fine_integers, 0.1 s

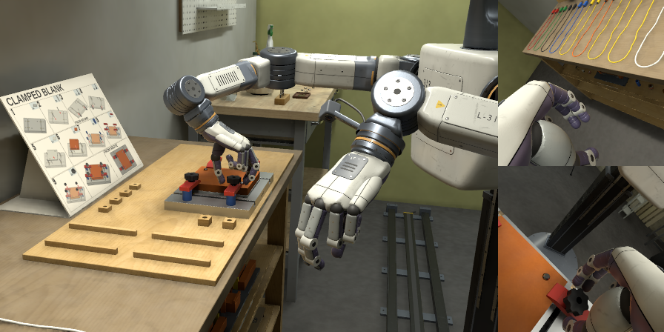R 527 -163 87, -4 2 -100, -98 20 4, 40, tips 15 19 124, 24 74 125, 7 74 125, -10 40 66, -21 39 60. L 505 413 166, 4 0 -100, -85 -53 -4, 32, tips 15 -23 124, 23 -70 126, 6 -70 125, -10 -40 66, -22 -39 59. Base. Camera 752 1081 494, -20 -94 -29, -98 20 3
52719,-16304,8658,19813,-24188,-655,3969,1464,1922,12395,2402,7356,12513,670,7426,12529,-985,4011,6592,-2149,3888,5962,50503,41274,16631,-27256,15137,-514,3210,1481,-2328,12449,2347,-7043,12580,625,-7033,12545,-996,-4019,6570,-2161,-3937,5949,0,0,0

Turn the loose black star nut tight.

52828,-16264,8758,25591,-17712,-272,4006,1471,1882,12387,2403,7351,12515,662,7445,12525,-990,4008,6549,-2129,3884,5967,50488,41282,16627,-27259,15144,-529,3169,1496,-2334,12450,2343,-7038,12581,622,-7027,12548,-998,-4023,6584,-2146,-3956,5880,4,0,2
